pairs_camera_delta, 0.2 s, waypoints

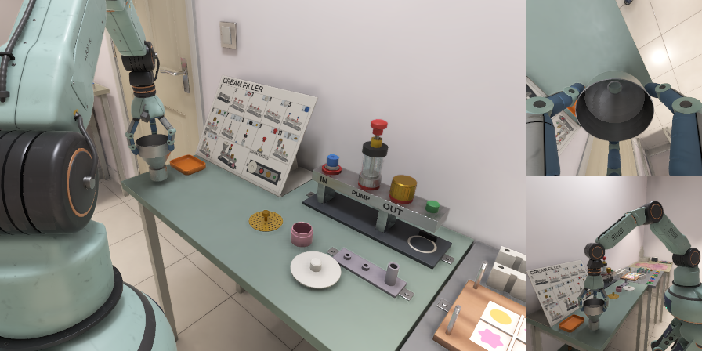R -325 -93 997, 0 88 48, -96 -13 25, 95, tips 0 -55 147, 48 28 147, -47 27 147. Base. Camera 519, 0 -88 -48

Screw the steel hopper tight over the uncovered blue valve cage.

position x=+46 y=-14 z=-20 rotation rx=+0.0 ry=-2.7 rz=-1.4 grip=-15 thumb thumb_x=+0 thumb_y=+20 thumb_z=-2 index index_x=-26 index_y=-15 index_z=-5 middle middle_x=+27 middle_y=-16 middle_z=-5 | base forward=+0 left=+0 turn_left=+0.0
